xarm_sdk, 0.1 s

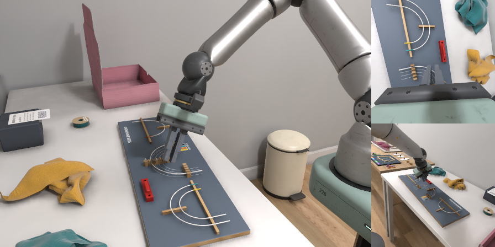R 458 -207 909, 44 23 -87, 89 -19 41, 7. Camera 685 433 1329, -35 -83 -44, -92 39 -1
arm.set_servo_cartesian([458.1, -207.4, 909.0, 154.9, -17.0, 85.9])
arm.set_gripper_position(56)

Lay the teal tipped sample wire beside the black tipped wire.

arm.set_servo_cartesian([460.2, -197.8, 909.3, 157.6, -20.7, 77.1])
arm.set_gripper_position(67)
